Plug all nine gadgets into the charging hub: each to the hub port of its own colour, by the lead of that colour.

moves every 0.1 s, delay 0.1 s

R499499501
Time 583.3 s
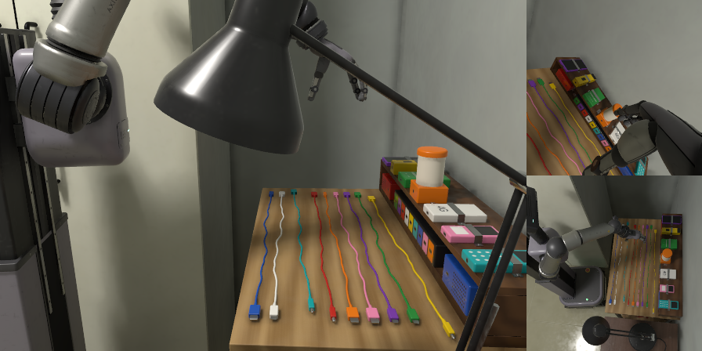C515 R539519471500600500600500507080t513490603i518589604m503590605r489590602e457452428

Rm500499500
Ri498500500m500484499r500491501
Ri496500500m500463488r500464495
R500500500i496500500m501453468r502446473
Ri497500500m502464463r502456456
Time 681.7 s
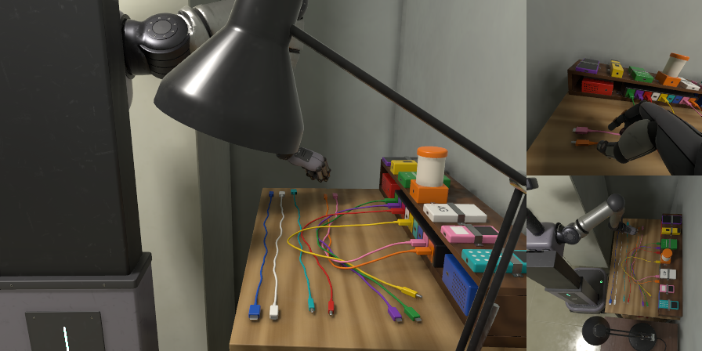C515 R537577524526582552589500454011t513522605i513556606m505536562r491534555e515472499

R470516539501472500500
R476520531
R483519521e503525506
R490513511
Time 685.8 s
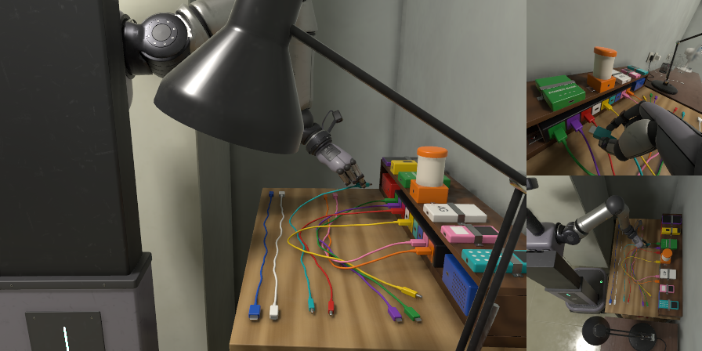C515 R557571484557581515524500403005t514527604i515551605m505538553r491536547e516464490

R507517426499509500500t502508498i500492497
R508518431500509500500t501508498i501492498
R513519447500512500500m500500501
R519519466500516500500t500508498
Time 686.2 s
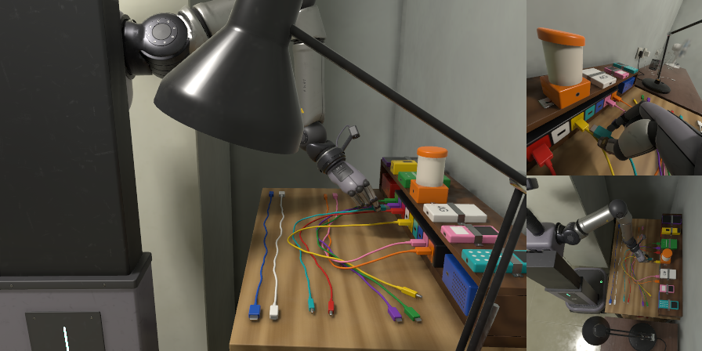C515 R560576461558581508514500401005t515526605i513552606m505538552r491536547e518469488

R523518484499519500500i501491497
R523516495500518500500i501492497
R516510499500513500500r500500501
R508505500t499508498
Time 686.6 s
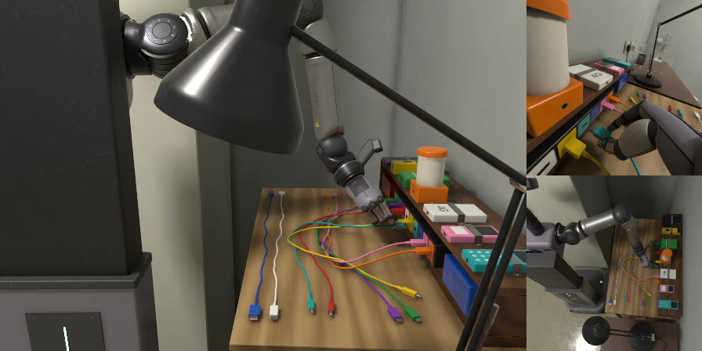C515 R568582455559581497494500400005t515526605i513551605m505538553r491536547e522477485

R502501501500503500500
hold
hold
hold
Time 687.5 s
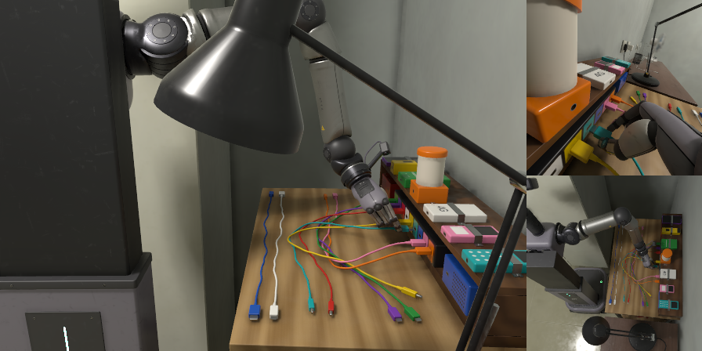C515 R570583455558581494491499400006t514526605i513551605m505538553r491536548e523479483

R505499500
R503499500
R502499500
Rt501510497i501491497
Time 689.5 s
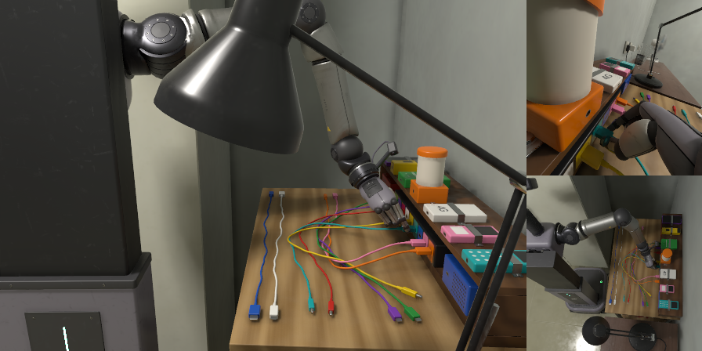C515 R574583454557582495492500400003t513529604i513552606m505537552r491536547e523480483

R505503503492500500500
R505503503490500500500
R505501502494499500500
R505499501501499500500
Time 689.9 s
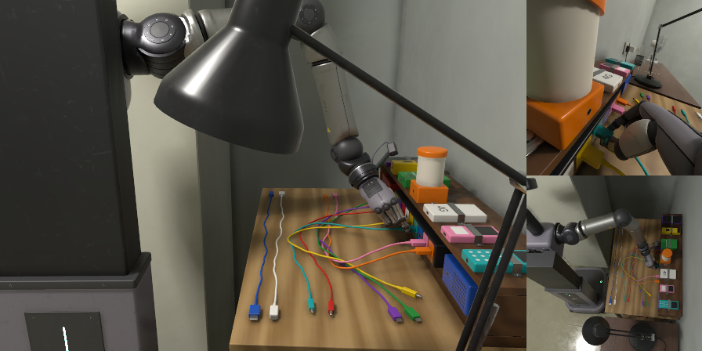C515 R574583455557581492491496400002t513530604i513552606m505537552r491536547e523481482

R503499500505499500500
R500499500
R500499500
R500499500
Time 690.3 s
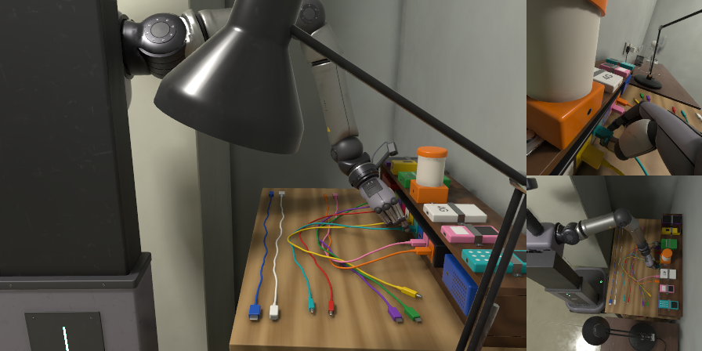C515 R573583454557582493492497400003t513529604i513552606m505537552r491536547e523480483

hold
R501499500500500499500
hold
hold
hold
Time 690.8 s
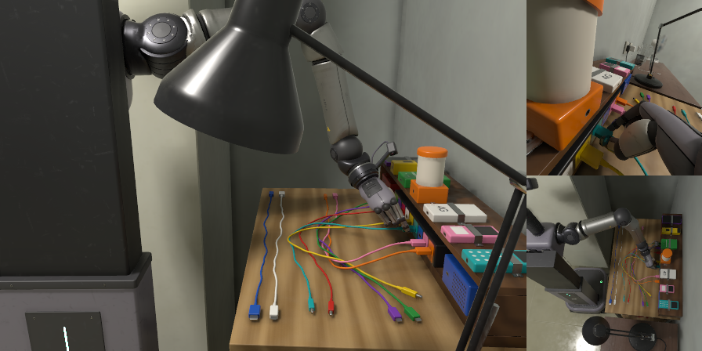C515 R573583454558582494492498400003t514529604i513552606m505537552r491536547e523480483

Rt503522491i505476489
R500499500t501504499i501495499
Rt500499500i500501500
Rt500498500i500503500
Rt500497500i500503500
Rt500495500i500504500m500500501r500499501
Rm500500502r500499504
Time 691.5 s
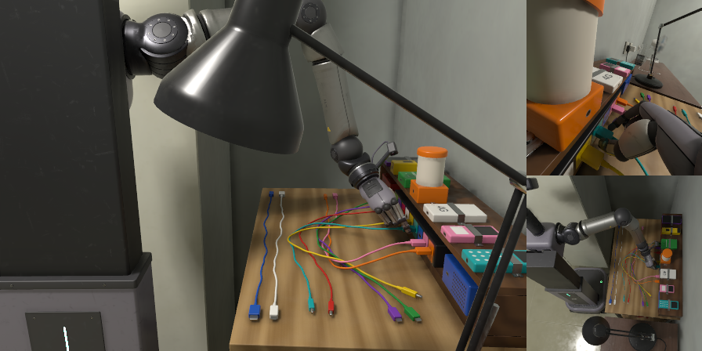C515 R574583454558581494492498400008t513525604i513555606m505537552r491536547e523480483

Ri500501500m500498506r500498506
Rt499499500m500498507r500499506
R499499501t499499500m500500506r500499504
R497495501m500501504r500500503
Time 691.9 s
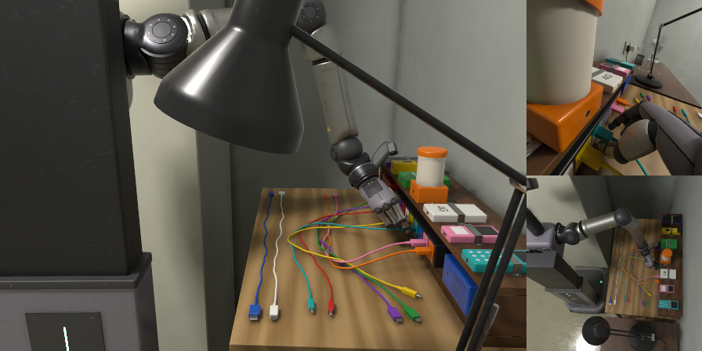C515 R574583454558581494492498400011t513523604i513557606m505535559r491534553e523480483

R491485502m500501503
R483477507500497500500t499498501
R473474517500491500500t500499500
R464478532500482500500e485470517
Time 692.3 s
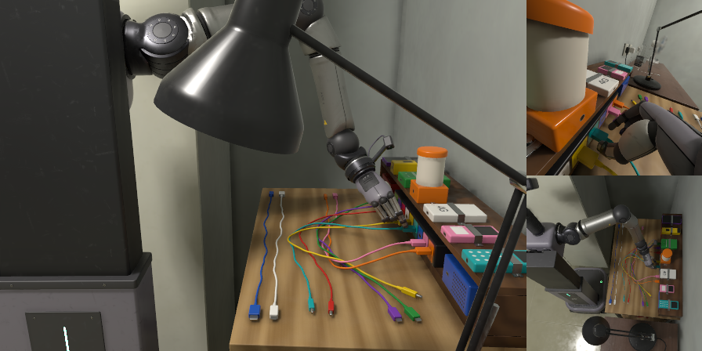C515 R571579456558581495494498400013t513521605i513557606m505536562r491534555e522476485

R456486549501472500500t500501500e486476514
R451494563501465500500e489482512
R449498571502460500500e492492511
R448500574502458500500e496499509
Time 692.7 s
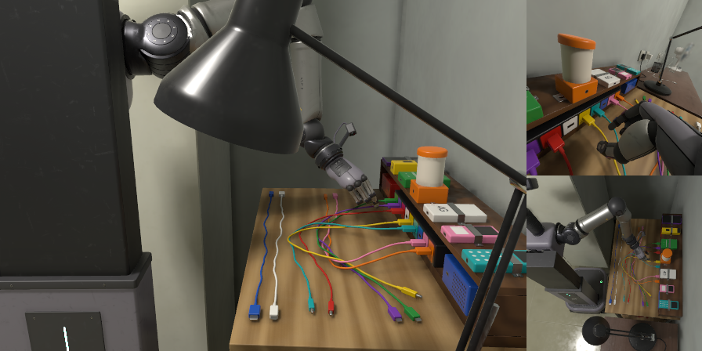C515 R557575471557582512523498403012t513522605i513557606m505536562r491534555e517468491

R448502575502456500500e499505508
R448504576501455500500
R448505576501455500500
R449507576501454500500
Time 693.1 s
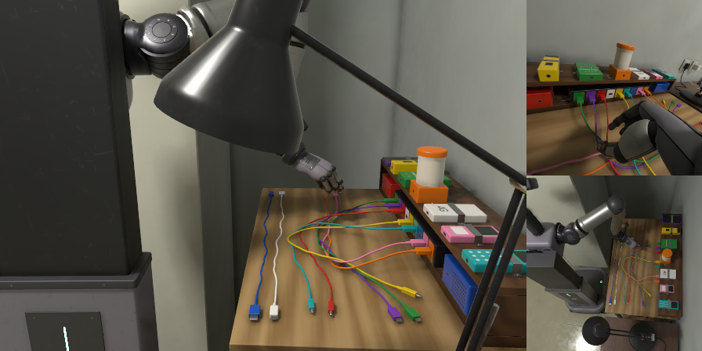C515 R541575496544581538566499425012t513522605i513557606m505536562r491534555e516469494

R449507575501454500500
R451509573501455500500
R455511566501460500500
R462515557500468500500
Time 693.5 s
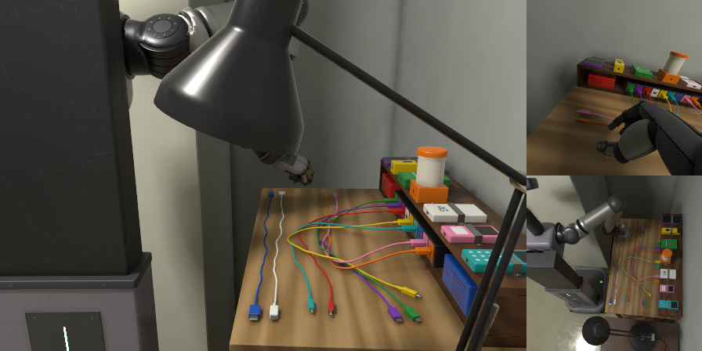C515 R525578521521581555594500465012t513522605i513557606m505536562r491534555e516474499

R471520543500480500500
R479522530
R488516516
hold
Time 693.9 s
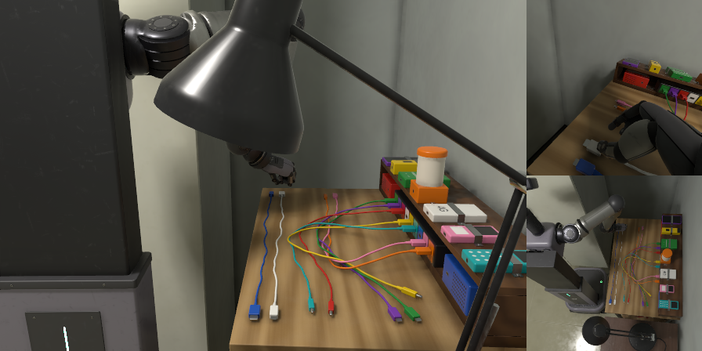C515 R515584535508581558599500487012t513522605i513557606m505536562r491534555e514481505

R498502502
hold
hold
R499506500
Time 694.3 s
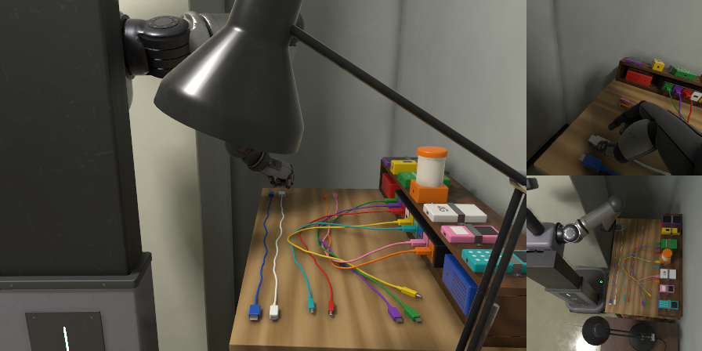C515 R515585536508581558599500487012t513522605i513557606m505536562r491534555e514484506

R499512500
R499517499
R500518499
R499513499
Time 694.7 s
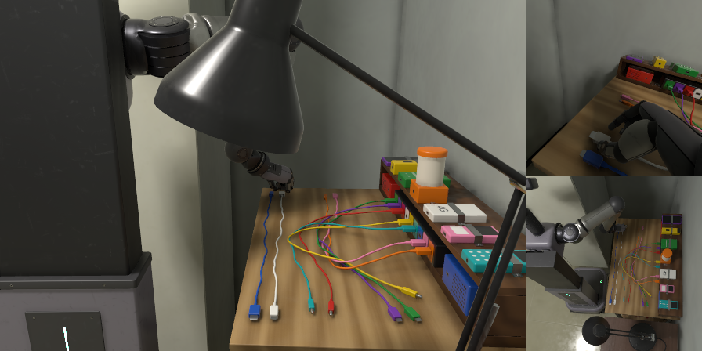C515 R514589536508581558599500487012t513522605i513557606m505536562r491534555e514487507

R499507500
hold
hold
hold
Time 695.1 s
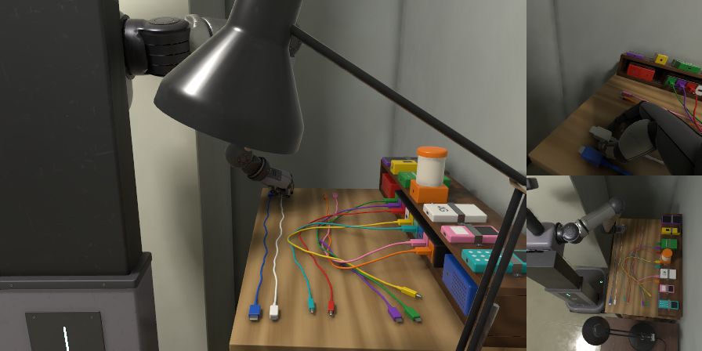C515 R514592536508581558599500487012t513522605i513557606m505536562r491534555e514490508

hold
R499501500500501500500t500505500i500493500
R499503500
Rt500505500i501492500
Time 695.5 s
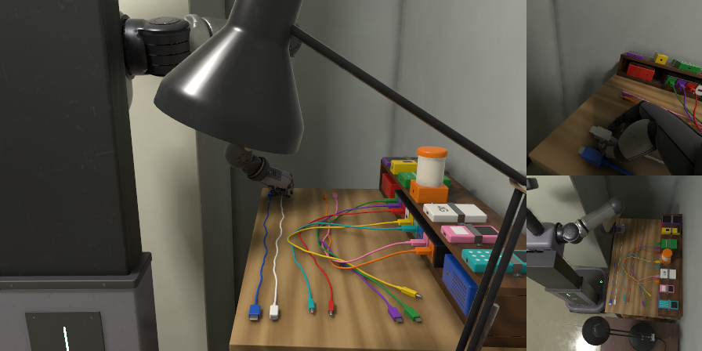C515 R514592536508581558599500487009t513524605i513555606m505536562r491534555e514490508

Rt500505500i501491499
R499503500t500503499i501492498
R499501500t500510497i501487495m500500498r500500499
R500491500500502500500t501516494i503481492m500500497r500500498
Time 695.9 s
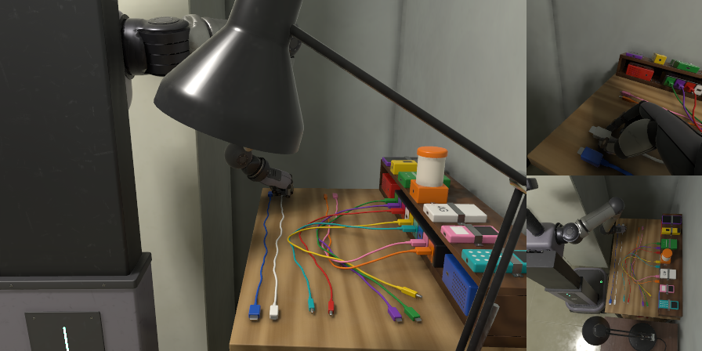C515 R515592536509581559599500486005t514526605i514552607m505537562r491534555e513490508

R501479500500505500500t501518493i503481492
R506469501500515500500t501516494i502485494m500500497r500500498
R510464501500526500500t501510497i500490497m500500497r500500498
R514464501500535500500t501508498i500492498r500500498e505480486
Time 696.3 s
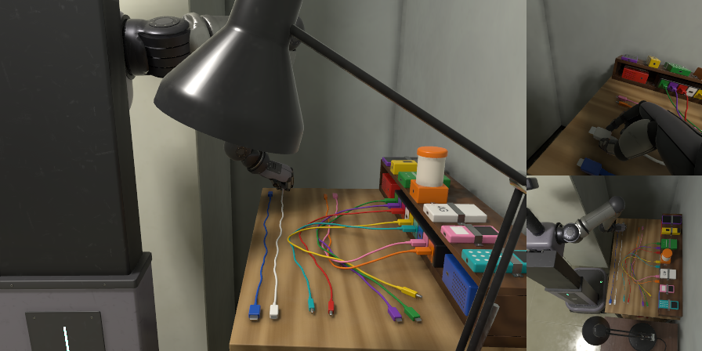C515 R516586536513581558597500478004t513527604i514551606m505537559r491534553e514486506

R517465499500538500500t501510497i501491497m500500497r500500498
R526470488500538500500t501511497i501488496r500500498
R535477473500535500500t502513496i502486495m500500498r500500498
R544485457500531500500t502511497i502488496m500500498r500501498
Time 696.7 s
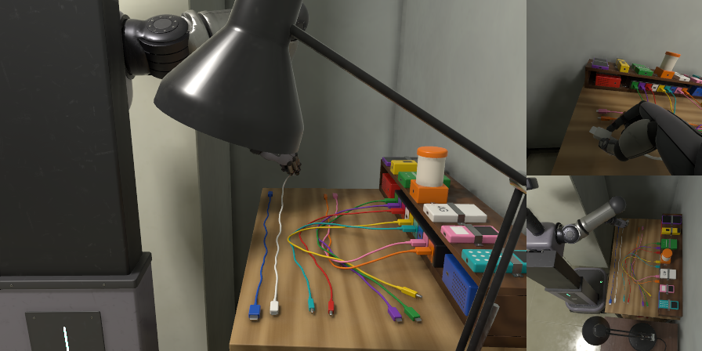C515 R523575534535581548581500441005t513526604i513551606m505537555r491534550e516480501

R548492448500526500500t501510497i501490497m500500498r500501498
R550496443500523500500t501512496i502489496m500501498r500501498
R551498441499521500500t501513496i502487496
R552497441499520500500t501515495i502485495r500501499e493474494
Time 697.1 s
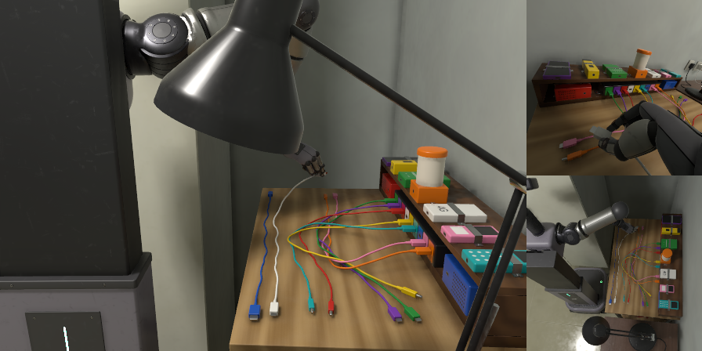C515 R539573518547581536560501420005t513526604i513551606m505537553r491535548e520476490

R551497440499521500500t502516495i503483494e491477501
R547499437500522499500t501518494i503482493e491484508
R540503435500524499500e495494507
R529509432500527499500
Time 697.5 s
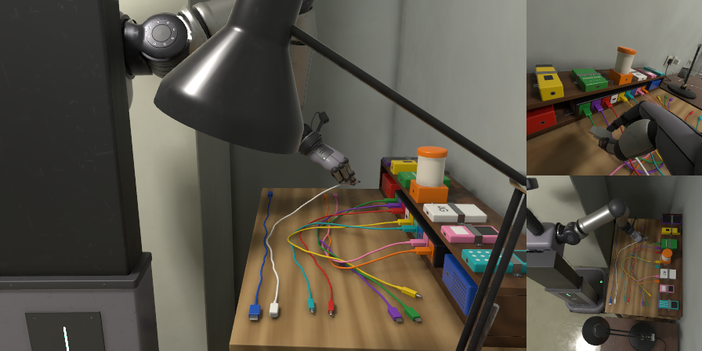C515 R555573498554581524540500408005t513527604i513551606m505538553r491536547e518468488

R519515434500529500500
R516519445500528500500t502515495i503484494
R518520459500525500500t501510497i502490496
R522519475499522500500t501508498i502491497
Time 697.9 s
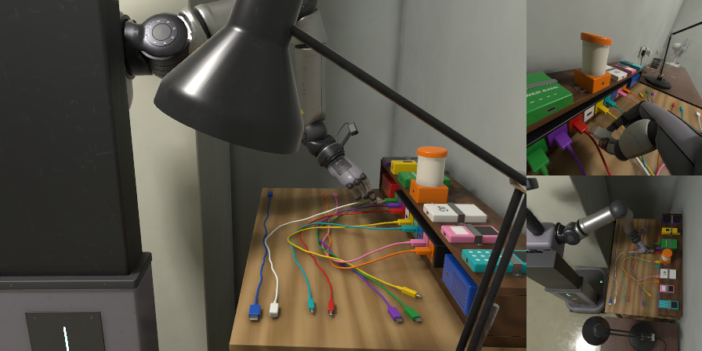C515 R563578477558581507511501401005t513527604i513551606m505538553r491536547e519471488

R523517485499519500500i501491497
R517512493500513500500
R509507497
R503502499
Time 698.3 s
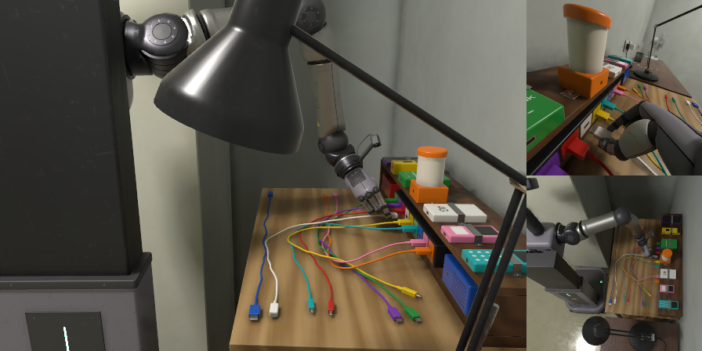C515 R570583472558581495491500400006t513526605i513551606m505538553r491536547e523479484

hold
hold
hold
R501499499499500500500
R502498499498500500500
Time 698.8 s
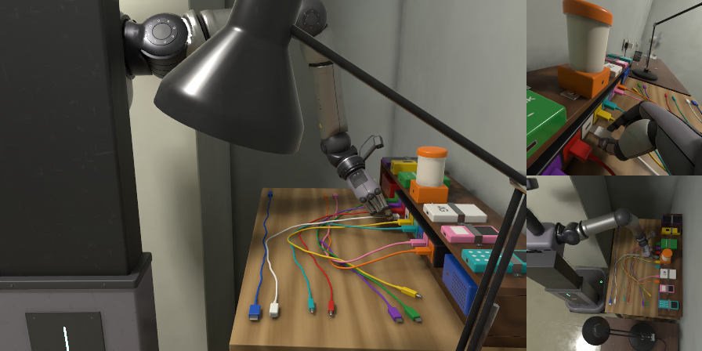C515 R570583472558581494490500401006t513526605i513551606m505538553r491536547e523481483

R504498499
R505498499
R506498499
R505499499
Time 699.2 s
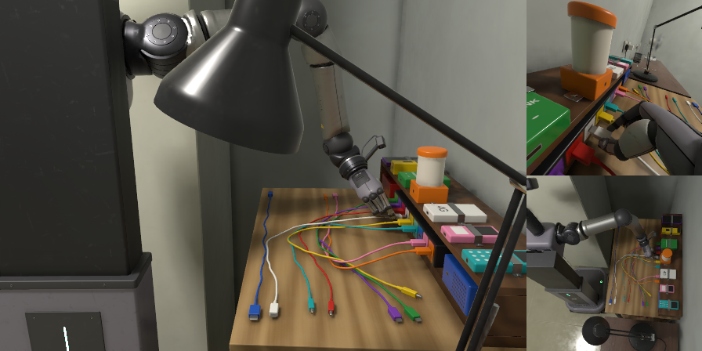C515 R572583471558581493490499401006t513526605i513551606m505538553r491536547e523481483

R503499500
Rt501510497
Rt502512497i502489497
R502499500t502513496i502487496
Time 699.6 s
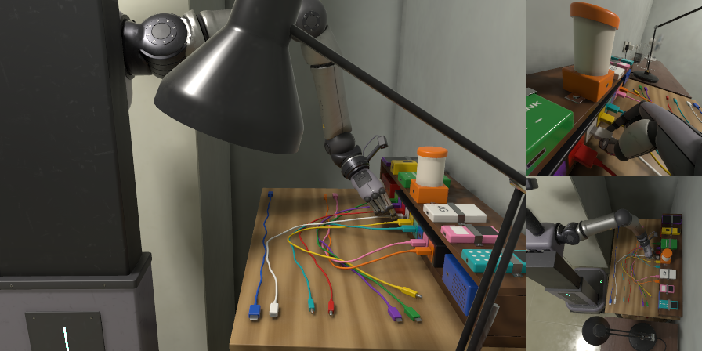C515 R572583471558581493490499401005t512526604i513551606m505538553r491536547e523482482

Rt502515495i502485495
Rt503516495i503482494
R502499501502499499500t504525489i505473487m500500501
R504500501506499499500t506535481i508464478
